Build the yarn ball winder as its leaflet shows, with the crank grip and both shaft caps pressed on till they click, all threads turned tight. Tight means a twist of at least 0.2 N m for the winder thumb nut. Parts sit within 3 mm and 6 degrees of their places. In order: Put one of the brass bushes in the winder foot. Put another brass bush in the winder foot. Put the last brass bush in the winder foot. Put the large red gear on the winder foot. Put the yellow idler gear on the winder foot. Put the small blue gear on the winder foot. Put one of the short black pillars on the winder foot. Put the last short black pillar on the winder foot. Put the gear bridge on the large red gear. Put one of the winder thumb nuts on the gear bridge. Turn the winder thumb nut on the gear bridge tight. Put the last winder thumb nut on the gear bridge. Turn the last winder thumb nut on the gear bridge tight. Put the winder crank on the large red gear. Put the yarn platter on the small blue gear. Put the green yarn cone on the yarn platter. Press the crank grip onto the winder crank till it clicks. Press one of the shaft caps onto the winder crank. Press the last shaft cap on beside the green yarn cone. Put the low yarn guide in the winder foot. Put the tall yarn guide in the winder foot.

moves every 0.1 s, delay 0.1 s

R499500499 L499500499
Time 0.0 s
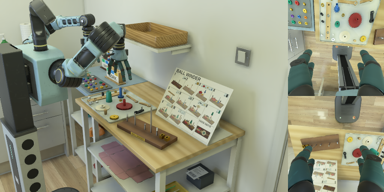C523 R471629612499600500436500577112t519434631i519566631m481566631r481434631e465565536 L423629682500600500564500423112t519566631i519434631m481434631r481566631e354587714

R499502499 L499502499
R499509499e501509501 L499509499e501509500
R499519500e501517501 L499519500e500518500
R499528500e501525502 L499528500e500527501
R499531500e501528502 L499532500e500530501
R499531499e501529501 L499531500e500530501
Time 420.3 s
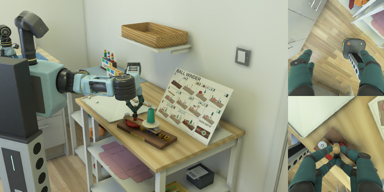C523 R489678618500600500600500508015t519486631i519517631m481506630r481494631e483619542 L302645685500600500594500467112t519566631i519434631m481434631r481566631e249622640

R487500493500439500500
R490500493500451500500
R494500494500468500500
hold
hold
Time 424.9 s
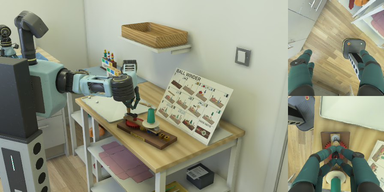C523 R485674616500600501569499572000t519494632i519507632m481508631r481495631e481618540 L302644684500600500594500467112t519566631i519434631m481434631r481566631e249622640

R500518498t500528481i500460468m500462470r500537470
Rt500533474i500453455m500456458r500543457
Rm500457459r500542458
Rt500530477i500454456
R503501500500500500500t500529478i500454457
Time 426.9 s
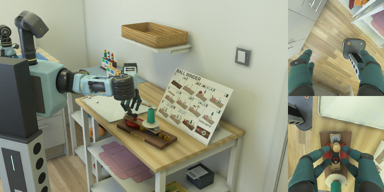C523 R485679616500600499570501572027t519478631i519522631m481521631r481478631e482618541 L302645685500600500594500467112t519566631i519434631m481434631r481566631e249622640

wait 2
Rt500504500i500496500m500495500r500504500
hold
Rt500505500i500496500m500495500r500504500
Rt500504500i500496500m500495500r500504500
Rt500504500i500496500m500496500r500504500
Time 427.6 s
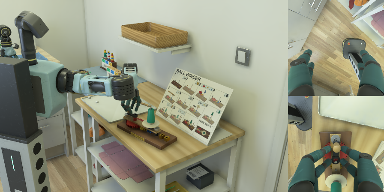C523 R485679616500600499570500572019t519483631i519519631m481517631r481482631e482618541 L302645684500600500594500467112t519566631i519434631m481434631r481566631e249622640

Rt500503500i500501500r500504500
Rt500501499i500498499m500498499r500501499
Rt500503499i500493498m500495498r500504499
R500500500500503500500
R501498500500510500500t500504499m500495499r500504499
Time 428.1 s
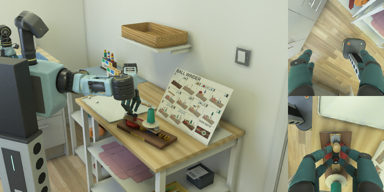C523 R485679616500600499570500572017t519485631i519518631m481512630r481486630e482618541 L302645684500600500594500467112t519566631i519434631m481434631r481566631e249622640

R504498502500524500500m500497499
R509498504500544500500i500494498
R514499505500560500500
R517500504500571500500
R519500502501575500500e502502502
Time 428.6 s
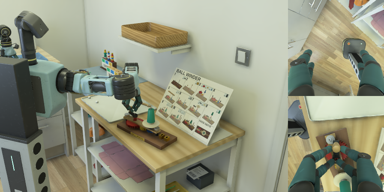C523 R487679617500600499590501543015t519485631i519517631m481508629r481489629e482618542 L302645684500600500594500467112t519566631i519434631m481434631r481566631e249622640

R519500498501577500500e500501500
R518500494501577500500e497500495
R517500490500577500500e496497495
R515500487500577500500e493495490
R512500484500577500500e491494489
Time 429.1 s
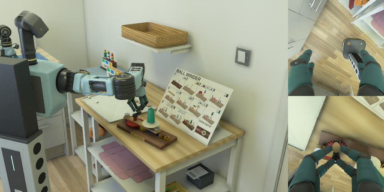C523 R495679617499600500586501448015t519485631i519517631m481508629r481489629e482618542 L302645685500600500594500467112t519566631i519434631m481434631r481566631e249622640

R509500482500578500500
R505499480500578500500
R501499480500577500500
R497499480500577500500e485490485
R495500482500571500500e486492486
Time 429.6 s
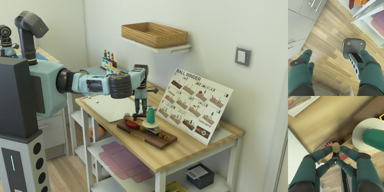C523 R498679610499600501502501400015t519485631i519517631m481508629r481489629e478614537 L302645684500600500594500467112t519566631i519434631m481434631r481566631e249622640

R494500485500560500500
R494500489500544500500
R496500494500526500500
hold
hold
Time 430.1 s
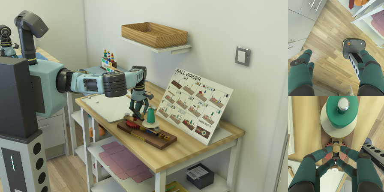C523 R496679605500600501432501426015t519485631i519517631m481508629r481489629e474611533 L302645684500600500594500467112t519566631i519434631m481434631r481566631e249622640

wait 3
Rt500502499i500497499
Rt500501500i500501500
R500499499t500498500i500502500m500502500r500498500
Rt500496500i500504500m500505500r500495500
Rt500493500i500506500m500510501r500492501
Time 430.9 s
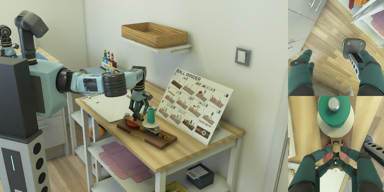C523 R496679605500600501431501428019t519483631i519518631m481509629r481489629e474611533 L302645684500600500594500467112t519566631i519434631m481434631r481566631e249622640

Ri500503500m500510502r500492501
Rt500497500m500509502r500493501
hold
R499495499m500504501r500497501
R499486499
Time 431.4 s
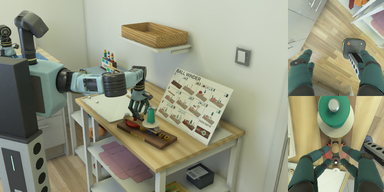C523 R496679605500600501431501428028t519478631i519522631m481520631r481480630e474611533 L302645684500600500594500467112t519566631i519434631m481434631r481566631e249622640

R497481502
R494481507
R486487516
R478494526
R467501539500497500500
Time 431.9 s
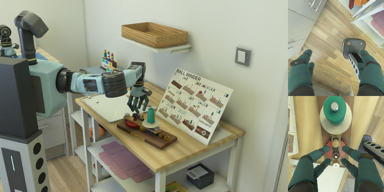C523 R495673607500600501431501428028t519478631i519522631m481522631r481478631e474611533 L302645684500600500594500467112t519566631i519434631m481434631r481566631e249622640

R456505551500492500500
R447507560500485500500
R441509566500479500500
R439509568501475501500
R437509569501473501500
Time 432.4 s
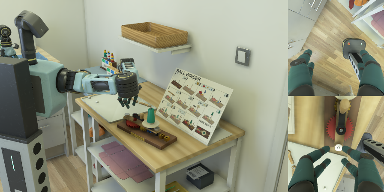C523 R479675625500600500440500420028t519478631i519522631m481522631r481478631e487619550 L302645684500600500594500467112t519566631i519434631m481434631r481566631e249622640

R437508569501473501500e516551598
R436508569501472500500
R437510569501472500500
R438514569501471500500
R439519568501472500500
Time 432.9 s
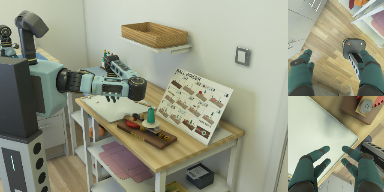C523 R456679652499600500472500404028t519478631i519522631m481522631r481478631e493637586 L302645685500600500594500467112t519566631i519434631m481434631r481566631e249622640

R441523568501471500500
R444525566502472500500
R448526562502473500500
R455527554502477500500
R464526545502482499500
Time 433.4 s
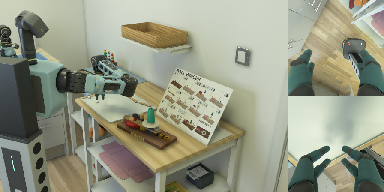C523 R434687677499600499508499400028t519478631i519522631m481522631r481478631e479646618 L302645685500600500594500467112t519566631i519434631m481434631r481566631e249622640

R474525533502487500500
R484522522
R492518512
R498511506501499500500
hold
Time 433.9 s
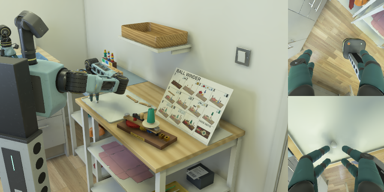C523 R423696690499600500525500403028t519478631i519522631m481522631r481478631e468648629 L302645685500600500594500467112t519566631i519434631m481434631r481566631e249622640

R501502500
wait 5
R501499499
hold
hold
R500505499t500503499i500496499m500496499r500504499
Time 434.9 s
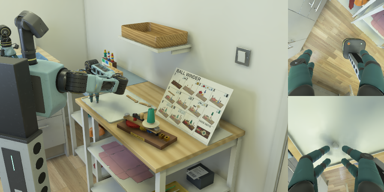C523 R423697691499600500525500403028t519478631i519522631m481522631r481478631e468649629 L302645685500600500594500467112t519566631i519434631m481434631r481566631e249622640

R500511499500499499500t500509498i500486496m500486496r500514496
R499514499t500504500i500495499m500494499r500506499
R500513499t500509497i500486495m500485495r500514495
Rt500497501i500506502m500506502r500494502
R501504499
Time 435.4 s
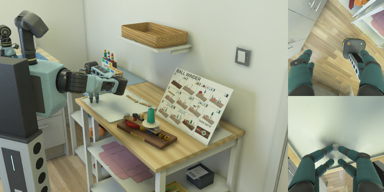C523 R423701691500600500526500403010t519486629i519512628m481510628r481490628e467650629 L302645685500600500594500467112t519566631i519434631m481434631r481566631e249622640

Rt500494502i500509503
hold
Rt500499501i500501501
hold
Rt500505500i500495500m500496500r500504500
Rt500506500
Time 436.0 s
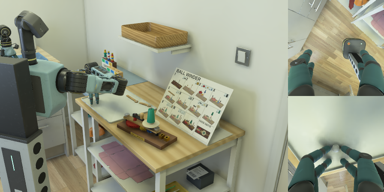C523 R423702691500600500526500403023t519480632i519520631m481519631r481481631e467650629 L302645685500600500594500467112t519566631i519434631m481434631r481566631e249622640

Rt500506500i500494500m500495500r500505500
Rt500506500i500495500m500495500r500505500
Rt500501499i500500499m500495500r500505500
Ri500500499m500495500r500505500
Rm500495500r500505500
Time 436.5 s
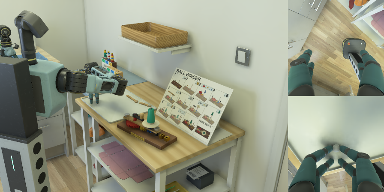C523 R423702691500600500526500403015t519485632i519516631m481511631r481488631e467650629 L302645685500600500594500467112t519566631i519434631m481434631r481566631e249622640

Rm500495500r500505500
Rm500495500r500505500
Rm500498500r500503500
Rt500503499i500495498m500498498r500503498
Ri500496499m500497498
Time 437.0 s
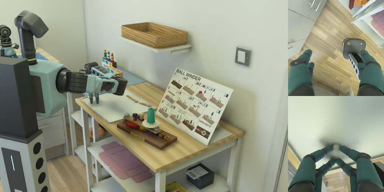C523 R423702691500600500526500403016t519485631i519517631m481507631r481493631e467650629 L302645685500600500594500467112t519566631i519434631m481434631r481566631e249622640

Ri500495499r500503498
Ri500496499
hold
hold
R500495499
R501490498
